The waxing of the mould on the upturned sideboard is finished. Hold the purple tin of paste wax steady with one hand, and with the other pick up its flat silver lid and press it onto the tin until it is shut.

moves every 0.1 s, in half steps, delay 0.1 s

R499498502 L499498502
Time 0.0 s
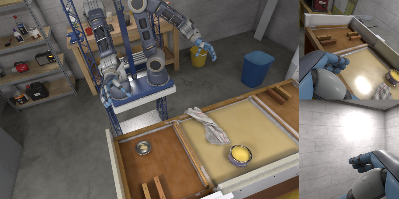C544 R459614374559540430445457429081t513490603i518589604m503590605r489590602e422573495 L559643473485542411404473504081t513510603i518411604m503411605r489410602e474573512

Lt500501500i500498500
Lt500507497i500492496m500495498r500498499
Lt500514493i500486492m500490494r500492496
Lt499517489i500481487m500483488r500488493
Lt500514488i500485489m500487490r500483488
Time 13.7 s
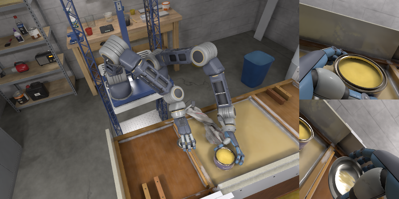C544 R521685371508598481518479404081t506503606i525594599m502601597r483594596e452595427 L562706361434544439432500574081t522502605i526402596m503390591r489389588e551625453

R604504474516470505500
R603508473519470507500
R595516473521470508500
R586522476521472511500
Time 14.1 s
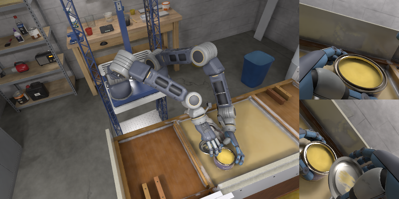C544 R547686364507600495543493410081t506503606i525594599m502601597r483594596e461610417 L562706361434544439432500574081t522502605i526402596m503390591r489389588e551625453

R563530483515480510500
R541534488510486506500
R520522494
hold
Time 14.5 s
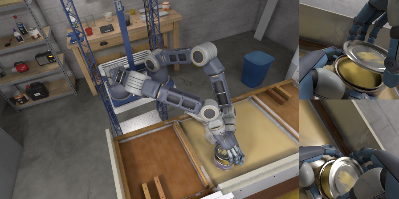C544 R561693361499600509556508418081t506503606i525594599m502601597r483594596e472630411 L562706361434544439432500574081t522502605i526402596m503390591r489389588e551625453

hold
hold
R497502501
R494510501
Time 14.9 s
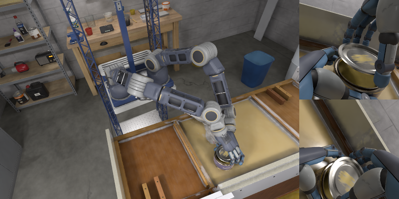C544 R562694360499600509557508418081t506503606i525594599m502601597r483594596e473632411 L562706361434544439432500574081t522502605i526402596m503390591r489389588e551625453

R494518501
R496520502
R496516502
R497510501
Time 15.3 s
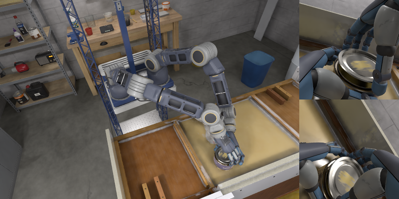C544 R562698360499600509557508418081t506503606i525594599m502601597r483594596e473633410 L563706361434544439432500574081t522502605i526402596m503390591r489389588e551625453

R499506502
Rt501503501
Lt503497500
Rt502503501
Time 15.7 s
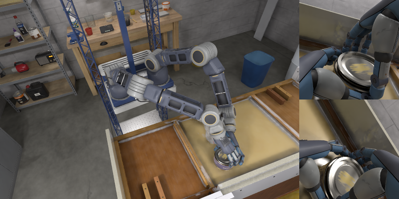C544 R562699360500600509557507418081t506502606i525595599m502601597r483594596e473633410 L563706361434544439432499574081t522502605i525402596m503390591r489389588e551625453

Rt501502500
R499500502t500501500i500499500r500499500
Rt499499500i500501499m500501499r500501499
R499500502t499497500i500504498m500504498r500504498
